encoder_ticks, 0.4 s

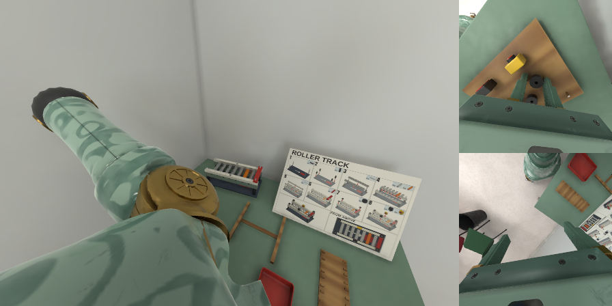R joints 147 35 -99 96 -96 134 -166, 379 -161 1319, 0 0 -100, 0 100 0, 110. L joints 65 134 -136 111 -92 22 130, -61 559 832, 0 0 -100, 16 99 0, 32. Torso joints 345. Base. Head 72 32. Camera 91 85 1403, 27 81 -53, 95 -31 0
3718,2444,921,3138,955,3567,165,110,2789,3572,502,3315,1004,2297,3522,32,345,0,0,2048,2864,2409

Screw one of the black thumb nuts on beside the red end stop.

3718,2445,921,3138,955,3567,164,110,2770,3588,525,3329,1017,2309,3504,0,345,0,0,2048,2863,2409
